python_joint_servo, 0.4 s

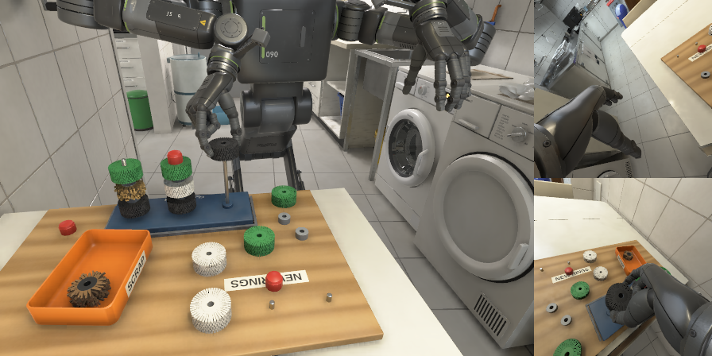R joints 109 51 -110 129 53 -91 142, 463 -222 177, 28 20 -94, 57 -82 0, 34, tips 15 13 124, 15 79 125, 6 45 63, -10 43 56, -22 42 51. L joints 81 47 -57 119 58 -98 60, 481 184 259, 0 0 -100, -100 0 0, 96, tips 15 12 123, 21 -106 124, 4 -106 125, -13 -107 122, -28 -104 102. Torso joints 255. Base. Camera 1025 -252 421, -85 18 -49, 20 98 1
right.servo_j([1.896, 0.888, -1.920, 2.253, 0.917, -1.597, 2.481])
right.gripper.move(0.034)
right.move_thumb(0.015, 0.013, 0.124)
right.move_index(0.015, 0.079, 0.125)
right.move_middle(0.006, 0.045, 0.063)
right.move_ring(-0.010, 0.043, 0.056)
right.move_little(-0.022, 0.042, 0.051)
left.servo_j([1.416, 0.820, -1.003, 2.077, 1.018, -1.714, 1.047])
left.gripper.move(0.096)
left.move_thumb(0.015, 0.012, 0.123)
left.move_index(0.021, -0.106, 0.124)
left.move_middle(0.004, -0.106, 0.125)
left.move_ring(-0.013, -0.107, 0.122)
left.move_little(-0.028, -0.104, 0.102)
torso.move(0.255)
base.move(0.000, 0.000, 0.000)

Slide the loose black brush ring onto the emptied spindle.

right.servo_j([1.845, 0.884, -1.941, 2.247, 0.857, -1.580, 2.506])
right.gripper.move(0.019)
right.move_thumb(0.017, 0.029, 0.122)
right.move_index(0.016, 0.065, 0.123)
right.move_ring(-0.011, 0.043, 0.055)
right.move_little(-0.021, 0.041, 0.051)
left.servo_j([1.416, 0.820, -1.003, 2.076, 1.018, -1.713, 1.046])
